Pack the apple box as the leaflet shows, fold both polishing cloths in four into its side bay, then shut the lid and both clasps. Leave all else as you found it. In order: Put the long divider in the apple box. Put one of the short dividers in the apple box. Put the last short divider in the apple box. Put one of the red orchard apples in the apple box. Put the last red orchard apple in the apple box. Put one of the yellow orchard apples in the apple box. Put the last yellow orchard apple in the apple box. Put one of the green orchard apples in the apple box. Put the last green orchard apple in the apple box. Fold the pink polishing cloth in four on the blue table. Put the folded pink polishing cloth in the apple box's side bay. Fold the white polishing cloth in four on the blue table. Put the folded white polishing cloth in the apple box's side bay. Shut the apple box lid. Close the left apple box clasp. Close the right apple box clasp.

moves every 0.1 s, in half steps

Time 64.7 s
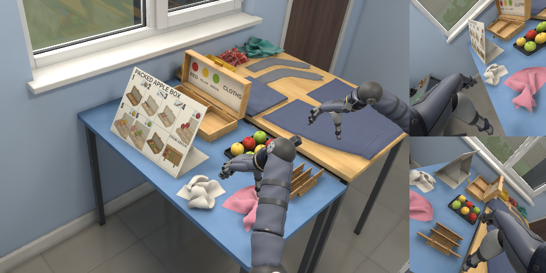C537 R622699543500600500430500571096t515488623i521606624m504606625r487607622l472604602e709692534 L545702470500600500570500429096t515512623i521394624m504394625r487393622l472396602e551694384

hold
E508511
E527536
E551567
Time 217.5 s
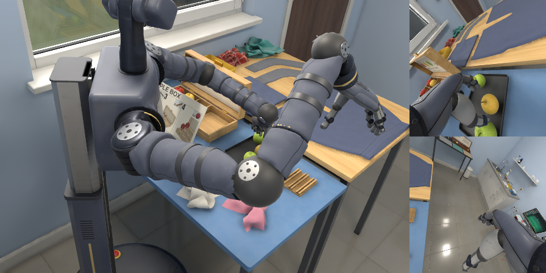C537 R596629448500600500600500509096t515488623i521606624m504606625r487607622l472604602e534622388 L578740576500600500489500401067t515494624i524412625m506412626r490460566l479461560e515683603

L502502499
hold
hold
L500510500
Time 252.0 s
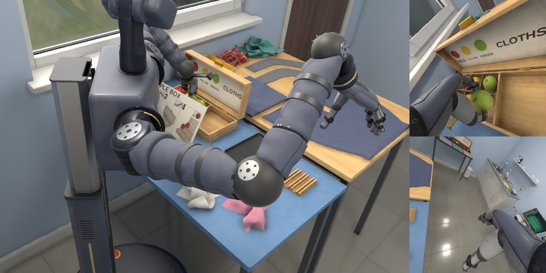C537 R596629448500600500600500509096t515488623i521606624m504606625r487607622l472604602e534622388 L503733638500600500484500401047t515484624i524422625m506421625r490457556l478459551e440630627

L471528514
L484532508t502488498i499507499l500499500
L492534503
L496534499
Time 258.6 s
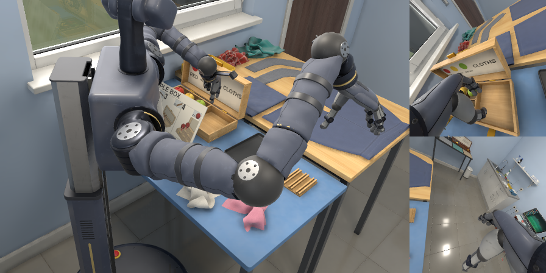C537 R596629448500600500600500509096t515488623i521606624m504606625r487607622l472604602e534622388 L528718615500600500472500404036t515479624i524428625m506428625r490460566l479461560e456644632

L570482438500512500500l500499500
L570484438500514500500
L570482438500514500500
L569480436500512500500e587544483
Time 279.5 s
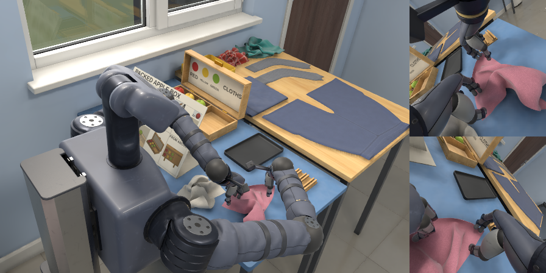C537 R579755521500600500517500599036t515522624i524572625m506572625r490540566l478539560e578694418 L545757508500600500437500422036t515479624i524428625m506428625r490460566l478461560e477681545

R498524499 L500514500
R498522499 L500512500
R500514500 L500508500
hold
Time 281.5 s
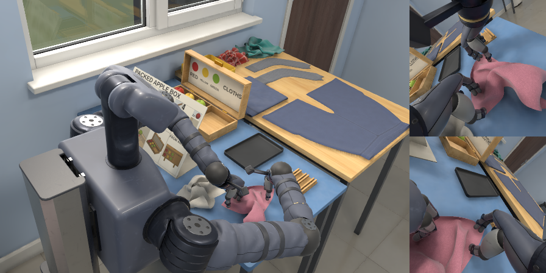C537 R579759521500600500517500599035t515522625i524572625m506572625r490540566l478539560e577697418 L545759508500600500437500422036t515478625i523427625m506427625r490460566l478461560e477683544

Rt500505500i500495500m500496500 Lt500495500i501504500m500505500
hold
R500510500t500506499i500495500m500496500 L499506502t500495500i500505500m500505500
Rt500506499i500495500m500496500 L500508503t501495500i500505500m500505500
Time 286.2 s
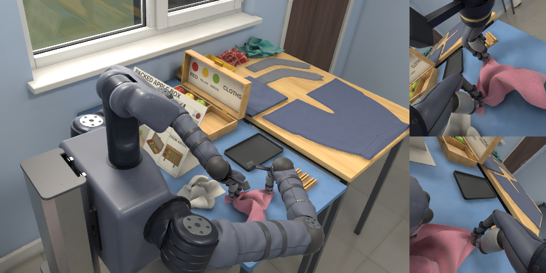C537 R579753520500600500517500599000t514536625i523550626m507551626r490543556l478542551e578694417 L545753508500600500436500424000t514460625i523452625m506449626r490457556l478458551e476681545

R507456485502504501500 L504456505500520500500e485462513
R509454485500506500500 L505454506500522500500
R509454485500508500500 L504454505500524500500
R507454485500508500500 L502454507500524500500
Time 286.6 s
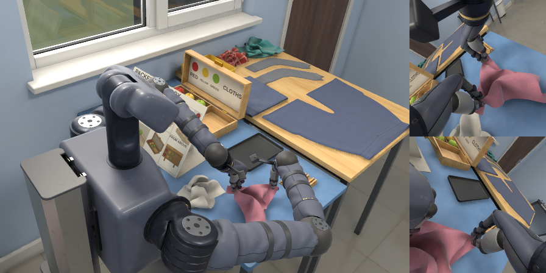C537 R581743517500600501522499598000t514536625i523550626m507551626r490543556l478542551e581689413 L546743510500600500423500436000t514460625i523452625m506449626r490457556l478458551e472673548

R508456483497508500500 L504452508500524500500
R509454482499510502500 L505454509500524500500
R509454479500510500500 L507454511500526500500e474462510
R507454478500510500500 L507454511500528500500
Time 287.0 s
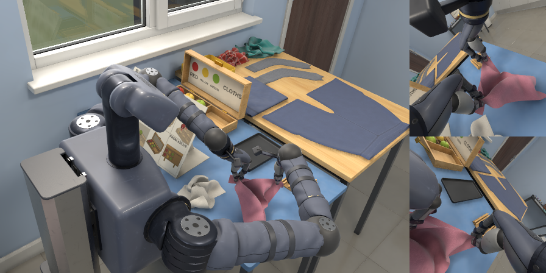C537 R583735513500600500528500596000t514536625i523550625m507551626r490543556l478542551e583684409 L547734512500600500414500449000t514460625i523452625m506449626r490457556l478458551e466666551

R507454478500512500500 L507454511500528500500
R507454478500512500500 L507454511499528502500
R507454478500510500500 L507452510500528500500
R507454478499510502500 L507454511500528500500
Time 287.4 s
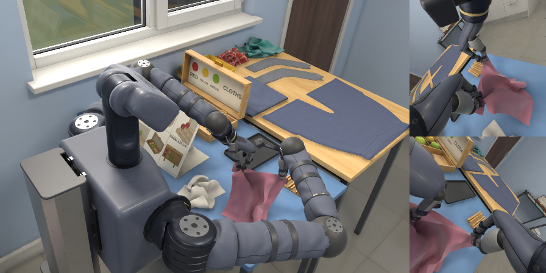C537 R584723508500600501536499593000t514536625i523549625m507551626r490543556l478542551e585679405 L549723514500600501404500471000t513460625i523452625m506449626r490457556l478458551e461660553

R507454478497512500500 L507454511500526500500
R506454479500512500500 L507452511500526500500
R506454479500510500500 L507454511500528500500
R504454475500510500500 L508454509498526499500e484478501
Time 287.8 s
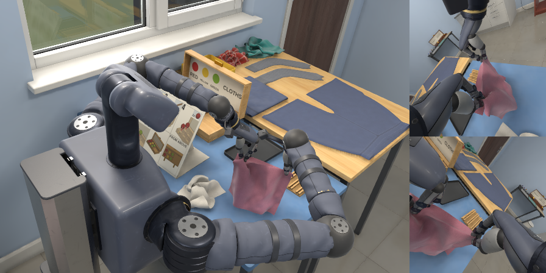C537 R586713503500600500544500590000t514536625i523549625m507551626r490543556l478542551e586674402 L550713516500600501400500491000t513460625i523452625m506449625r490457556l478458551e456656553

R498454476500512500500 L508454509498524499500
R496454476500512500500i495482491 L507454508500524500500
R496452476498512499500 L507454508500524500500
R494454475497512500500 L508454509500522500500
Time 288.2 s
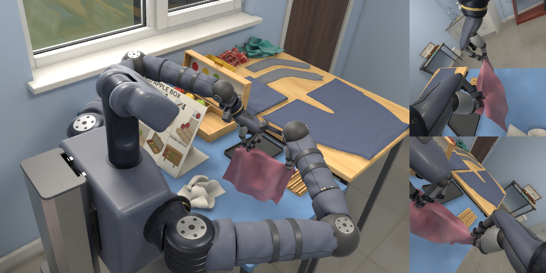C537 R585704498500600501551499586000t514536625i524549625m507551626r490543556l478542551e587669398 L552704518500600500400500506000t513460625i523452625m506449625r490457556l478458551e455652553

R496454476499512502500i494483492 L508454509500522500500
R496454476500512500500 L507454508500524500500
R497454475500512500500 L507456508500524500500
R494454475500512500500t506538481 L508456509500524500500
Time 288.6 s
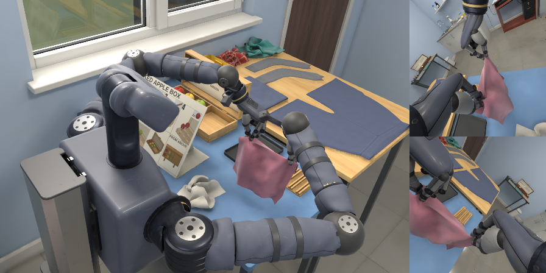C537 R584693492500600501560500580000t514536625i524548625m507551626r490543556l478542551e587664396 L554693520500600500403500526000t513460625i523452625m506449625r490457556l478458551e455651553

R496458476499510502500 L507458508500522500500e512488494
R498472486497506500500 L505474504500514500500
L502490501
R500500500500500500500
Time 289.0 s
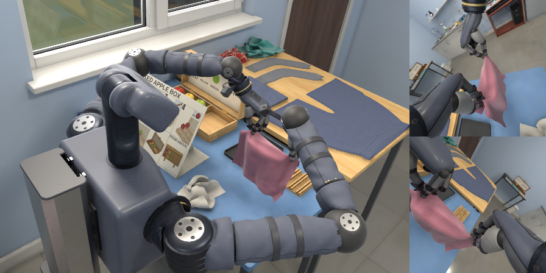C537 R583688490500600500563500578000t514537625i524548625m507550625r490543556l478542551e587661395 L555688520500600500406500534000t513460625i523452625m506449625r490457556l478458551e457650552

hold
L499500502
hold
hold
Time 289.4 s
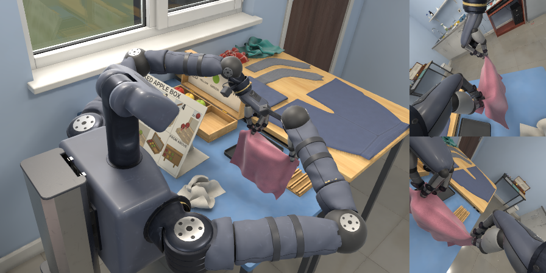C537 R583689490500600500563500578000t514537625i524548625m507550625r490543556l478542551e587661395 L555688521500600500406500534000t513460625i523452625m506449625r490457556l478458551e457650552

hold
hold
hold
hold
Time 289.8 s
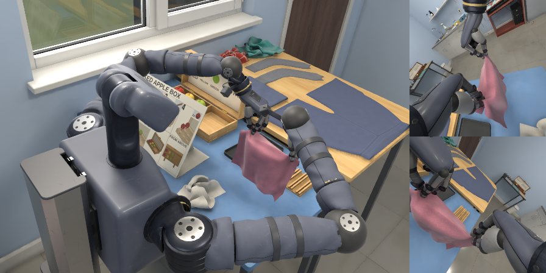C537 R583689490500600500563500578000t514537625i524548625m507550625r490543556l478542551e587661395 L555688521500600500406500534000t513460625i523452625m506449626r490457556l478458551e457650552

hold
hold
hold
hold
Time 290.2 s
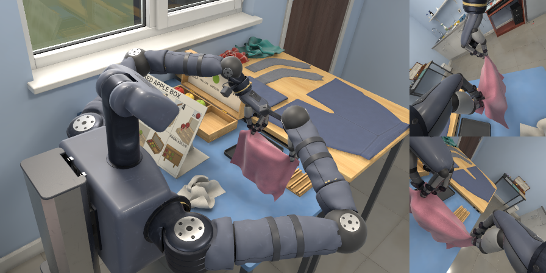C537 R583689490500600500563500578000t514537625i524548625m507550625r490543556l478542551e587661395 L555688521500600500406500534000t513460625i523452625m506449626r490457556l478458551e457650552

hold
hold
hold
hold
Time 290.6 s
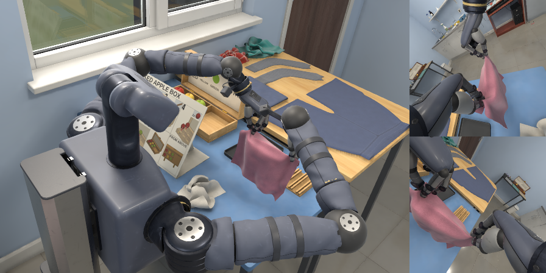C537 R583689490500600500563500578000t514537625i524548625m507550625r490543556l478542551e587661395 L555688521500600500406500534000t513460625i523452625m506449626r490457556l478458551e457650552

hold
hold
hold
hold
hold
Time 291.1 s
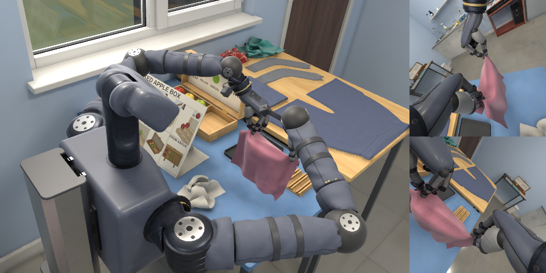C537 R583689490500600500563500578000t514537625i524548625m507550625r490543556l478542551e587661395 L555688521500600500406500534000t513460625i523452625m506449626r490457556l478458551e457650552

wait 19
R503502500 L502502501
R518512509500502500500 L518514509
R535522517 L535526520502502501500
R544526521500502500500 L543532523502504501500
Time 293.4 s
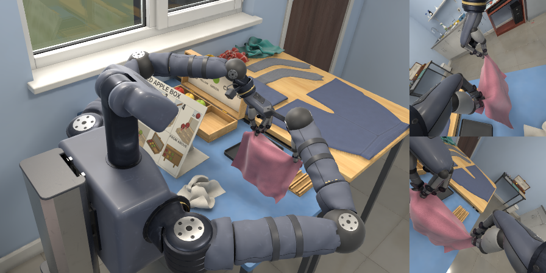C537 R588692493500600500564500577000t514537625i524548625m507550625r490543556l478542551e587662396 L560692523500600501406499535000t513460625i523452625m506449626r490457556l478458551e460652551

R546528523500502500500 L544534521500504500500
R543528520500502500500 L544532521500504500500
R543526520501502498500 L543530520500504500500
R544526521501502498500 L543530520500504500500
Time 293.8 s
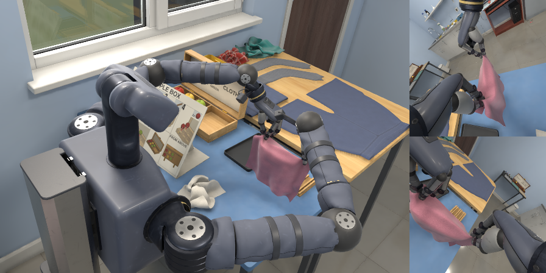C537 R598697497499600500565500576000t514537625i524548625m507550625r490543556l478542551e587665399 L569699528499600500407499537000t513460625i523452625m506449626r490457556l478458551e469657549

R544528521500502500500 L544532521501504498500
R543528523500502500500 L544532524501504498500e540520481
R544526521501504498500 L543532523500504500500e541514476
R543526520 L543530520500504500500e544518473
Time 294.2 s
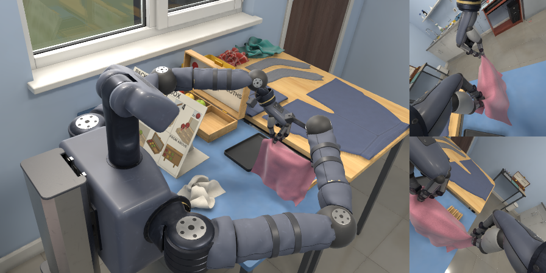C537 R607703502499600500567500575000t514537625i524548625m507550625r490543556l478542551e586668403 L579706533499600500409499540000t513460625i523452625m506449625r490457556l478458551e478661544

R538526517 L538530517501504498500
R513526503 L514530501
R488526486 L487530485
R474526475 L471526475
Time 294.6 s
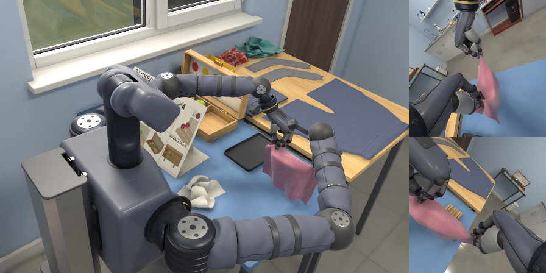C537 R609710502500600500567500575000t514537625i524548625m507550625r490543556l478542551e586671403 L580712532500600500409500542000t513460625i523452625m506449625r490457556l478458551e481665542

R471526472 L470526474
R472526474 L472530474
R474528475 L474530475
R474528475 L473530476
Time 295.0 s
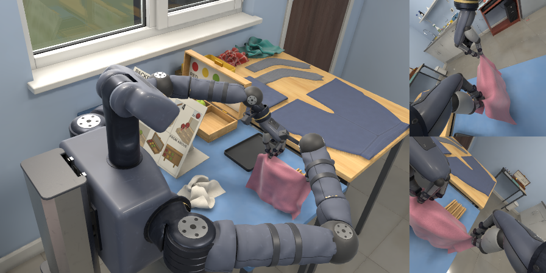C537 R603715496500600501567500574000t514537625i524548625m507550625r490543556l478542551e587674397 L574719526500600501409500542000t513460625i523452625m506449625r490457556l478458551e475667546

R472528474 L471528475e477502513
R472528474 L472528474e479502511
R474526472 L474528475e480504510
R475528473 L474528475e483508509
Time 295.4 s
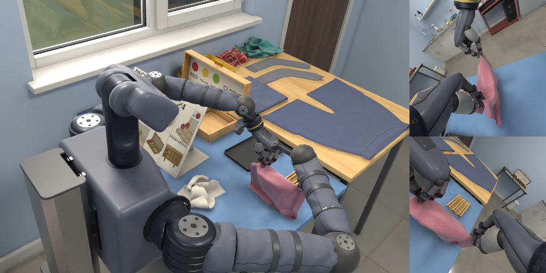C537 R597721490500600501567500574000t514537625i524548625m507550625r490543556l478542551e587676391 L569725521500600501409500542000t513460625i523452625m506449625r490457556l478458551e471668549

R476526476 L474524478e484502508
R476524476 L474524478
R474526475 L474524478
R474526475 L474524475
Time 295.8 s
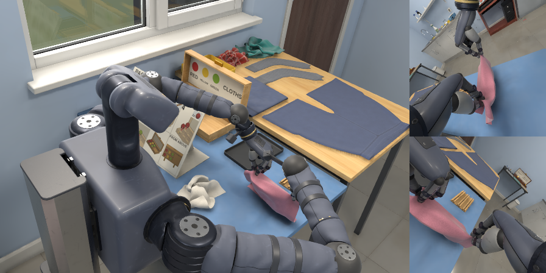C537 R592726486500600501567500574000t514537625i524548625m507550625r490543556l478542551e587679386 L564729516500600501409500542000t513460625i523452625m506449626r490457556l478458551e467669550

R476526476 L474526475
R476526476 L474526478
R476526476 L474524478
R476526476 L476524476
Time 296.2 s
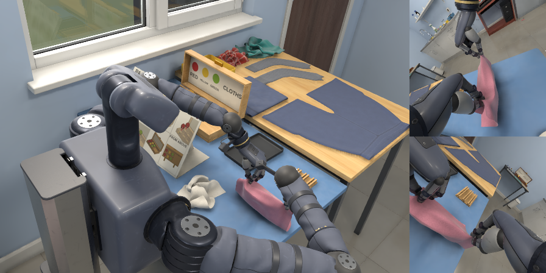C537 R586733480500600501567500574000t514537625i524548625m507550625r490543556l478542551e587682382 L558735510500600500409500542000t513460625i523452625m506449625r490457556l478458551e465671551

R474526475 L476524476
R474526475 L476524476e493502502
R476526476 L473526476e493502502
R476526476 L473526476
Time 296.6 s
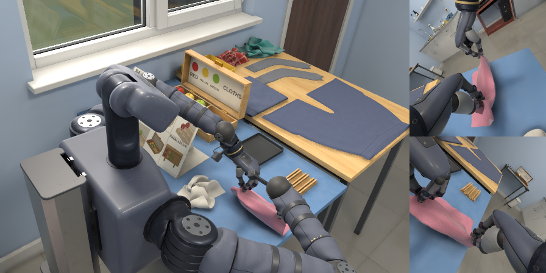C537 R581738475500600501567499574000t514537625i524548625m507550625r490543556l478542551e586685378 L553740506500600501409500542000t513460625i523452625m506449625r490457556l478458551e463672552

R474526475 L474524478
R474524475 L474520475
R472522474 L472518474
R471520472 L471516472
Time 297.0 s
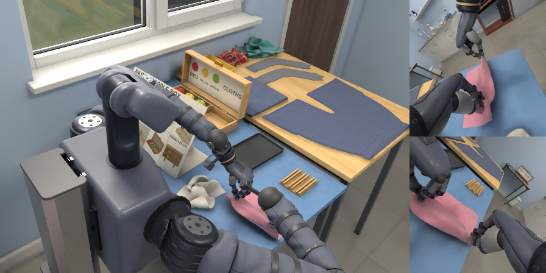C537 R575744469500600501567500574000t514537625i524548625m507550625r490543556l478542551e585687374 L546745500500600500409500542000t513460625i523452625m506449625r490457556l478458551e461674553

R471520472 L470516474
R472520474 L471516475
R472520474 L472516474
R471522472 L471516472
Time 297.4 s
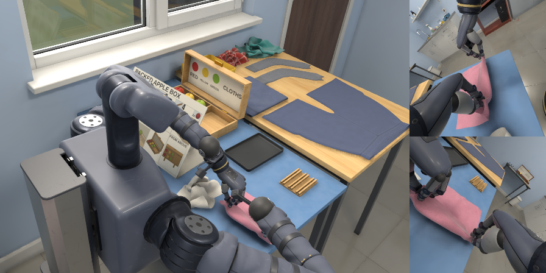C537 R569747464500600501567500574000t514537625i524548625m507550625r490543556l478542551e583690370 L541748495500600500409500542000t513460625i523452625m506449625r490457556l478458551e459678553

R471520472 L471516472
R471520472 L471516472e496512499
R474518475 L473514476
R484512485 L484510485
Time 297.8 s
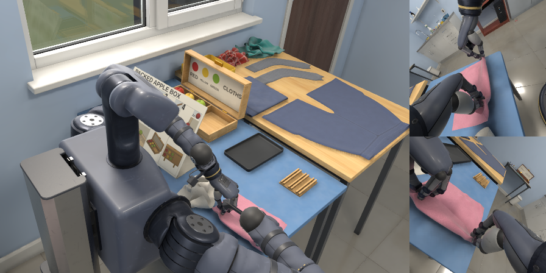C537 R562752458500600501567500575000t514537624i524548625m507550625r490543556l478542551e582692367 L534752488500600500409500542000t513460625i523452625m506449626r490457556l478458551e457681553

L494504495
hold
hold
hold
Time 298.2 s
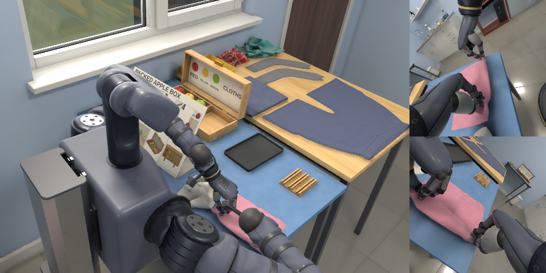C537 R562752458500600500567500574000t514537624i524548625m507550625r490543556l478542551e582692367 L534752488500600500409500542000t513460625i523452625m506449626r490457556l478458551e457681553

R505494506 L507492508
R510488513497502500500 L513486515
R514486518 L515484519
R514486518 L515484519500498500500
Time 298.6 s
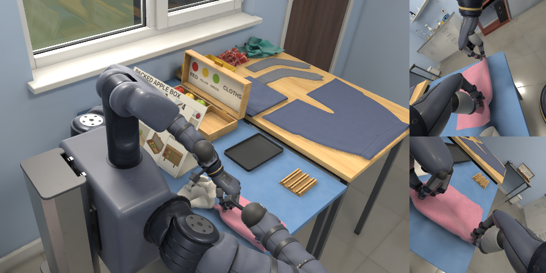C537 R564750461500600499567501574000t513537624i524548625m507550625r490543556l478542551e583692369 L537749491500600500409500542000t513460625i523452625m506449626r490457556l478458551e458679553

R514484518 L515482519
R514486518 L517484518500500500500
R517494521 L518492522500504500500
R520502523500498500500 L523500526500508500500
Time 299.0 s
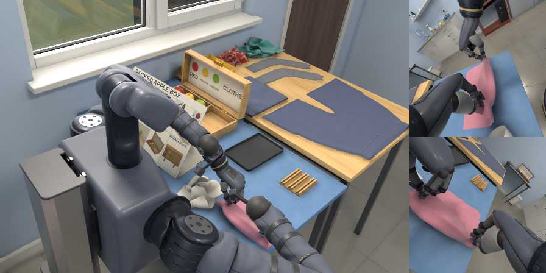C537 R568748465500600499567501574000t513537624i524548625m506550625r490543556l478542551e583691372 L541747496500600500410500543000t513460625i523452625m506449625r490457556l478458551e458676553

R520504526 L524506528500510500500
R520504526501498498500 L524506528500512500500
R519504525501496498500 L525504527500512500500
R520504523500496500500 L523504526500510500500
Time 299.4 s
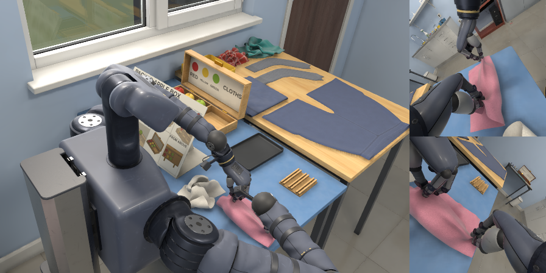C537 R572749471500600499566501576000t513537624i524548625m506550625r490543556l478542551e584691376 L546748502500600500414500550000t513460625i523452625m506449625r490457556l478458551e460675553

R517508521 L518510522500508500500e514500495
R513512515 L515516517500506500500
R512514514 L513516515501506498500
R512514514 L512516514501506498500
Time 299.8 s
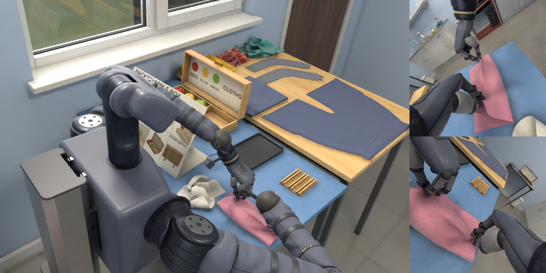C537 R575751474500600499565501576000t513537624i524548625m506550625r490543556l478542551e584692379 L549751505500600500416500554000t513460625i523452625m506449625r490457556l478458551e463676552

R510514513 L512516514500506500500
R511516511 L512518514500506500500
R513516513 L513516515500506500500
R510514513 L513516513500506500500
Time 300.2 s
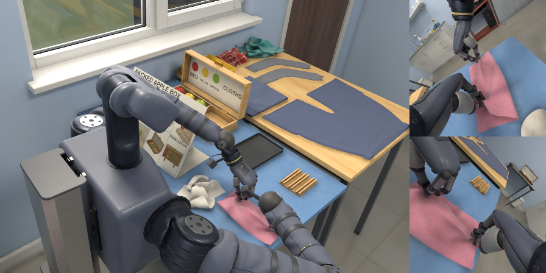C537 R578755477500600499565501576000t513537624i524548625m506550625r490543556l478542551e584693381 L552755508500600500419500558000t513460625i523452625m506449625r490457556l478458551e464679551

R507508508 L507510508
hold
hold
hold
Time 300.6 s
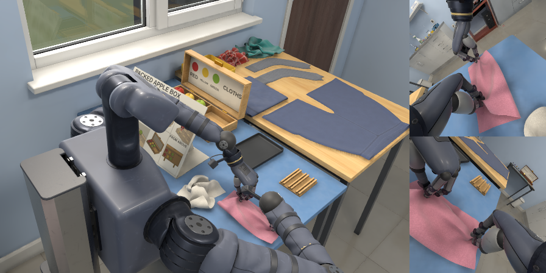C537 R579756478500600499565501576000t513537624i524548625m506550625r490543556l478542551e584694382 L553756509500600500419500559000t513460625i523452625m506449625r490457556l478458551e465681551

hold
R505500506 L500502503
R510502513 L502502504
R513502515 L504502505
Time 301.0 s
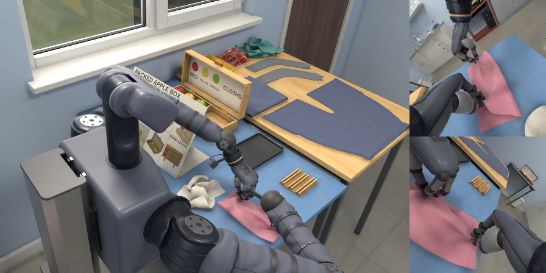C537 R580756480500600499565501576000t513537624i524548625m506550625r490543556l478542551e584694383 L553756510500600500419500559000t513460625i523452625m506449625r490457556l478458551e465681550

R512502514 L504502505
R512502514 L503502502
R512502514 L503502502
R510504510 L502504504
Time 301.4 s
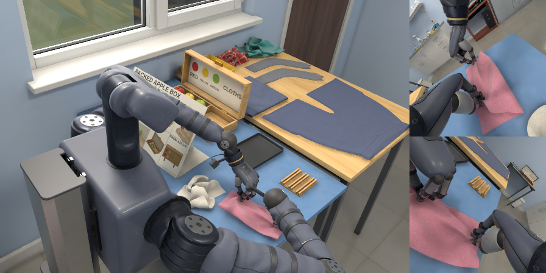C537 R583757483500600499565501576000t513538624i524548625m506550625r490543556l478542551e584694386 L554757510500600500419500559000t513460625i523452625m506449625r490457556l478458551e465682550

R504506505 L500506503
R502508504 L499508502
R503508502 L499508502
hold
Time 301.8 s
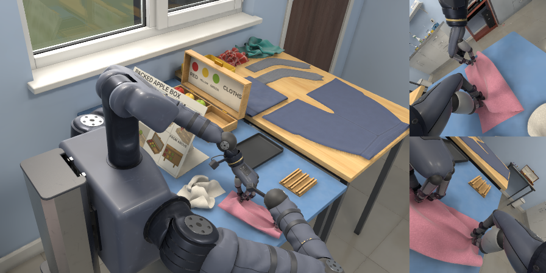C537 R583758483500600499565501576000t513538624i524548625m506550625r490543556l478542551e584695387 L554758511500600500419500559000t513460625i523452625m506449625r490457556l478458551e465683550

R500502500
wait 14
R502500501t506535483m498484491 Lt506464481m498516490
R503498502t504522490i498497498m499495495r500499502l500499501 L499500502t505478490i498504498m499506495r500501502l500501501
Rt502498499i500513501m500513500r500499504l501499503 L498500503t503503498i501485502m500488499r500501504l501502505
